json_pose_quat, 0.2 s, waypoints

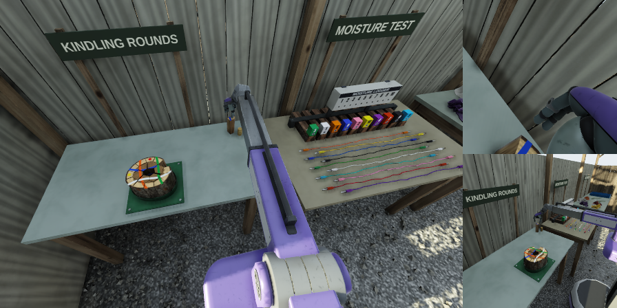R 935 -27 164, -1 -1 -100, 96 29 -1, 52, tips 15 14 121, 23 81 123, 7 81 123, -9 31 78, -18 32 70. Base. Head -12 50. Camera 33 154 874, 63 -13 -77, -21 -98 0
{"arm": {"position": [0.935, -0.027, 0.164], "rotation": [0.001, -0.598, -0.802, 0.004], "gripper": 0.052, "thumb": [0.015, 0.014, 0.121], "index": [0.023, 0.081, 0.123], "middle": [0.007, 0.081, 0.123], "ring": [-0.009, 0.031, 0.078], "little": [-0.018, 0.032, 0.070]}, "base": [0.000, 0.000, 0.000], "head": [-0.211, 0.873]}

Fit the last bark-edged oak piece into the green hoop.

{"arm": {"position": [0.940, -0.035, 0.164], "rotation": [0.000, -0.594, -0.804, 0.004], "thumb": [0.015, 0.013, 0.122]}, "base": [0.000, -0.001, 0.000]}
